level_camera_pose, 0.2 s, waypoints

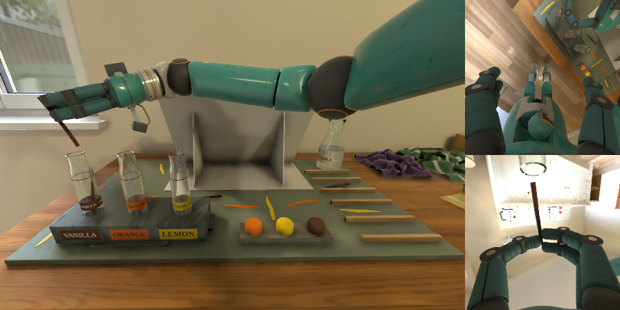R -293 37 300, -80 21 -57, 58 0 -81, 0, tips 0 -10 129, 12 6 130, -12 6 130. L -223 -136 154, 0 100 0, 70 0 72, 126, tips 0 75 145, 12 -74 147, -12 -74 147. Base. Head -46 21. Camera 293, 0 36 93, 100 0 0
R427509325420521443558500419000t500500500i500500500m500500500 L444466288500600500570500572126t500500500i500500500m500500500 B500500500 E500500

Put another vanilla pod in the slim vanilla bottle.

R427511324t500503498i500496498m500498499 E501500
